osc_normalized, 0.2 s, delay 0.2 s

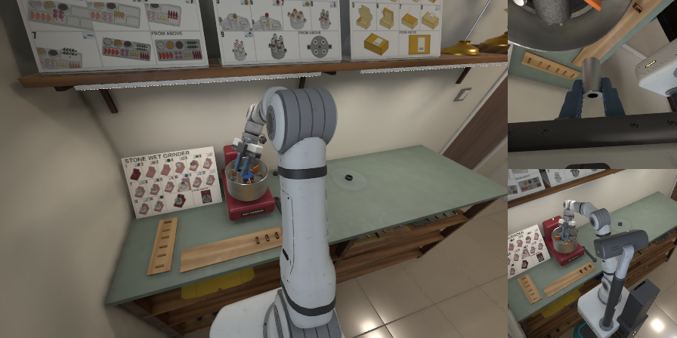R 524 39 295, -33 42 -85, -78 -62 0, 24. Base. Camera 6 127 731, 75 -21 -63, -27 -96 0

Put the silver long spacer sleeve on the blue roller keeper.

[0.185, -0.100, 0.085, 0.000, 0.000, 0.000, 0.75, 0.000, 0.000, 0.000]
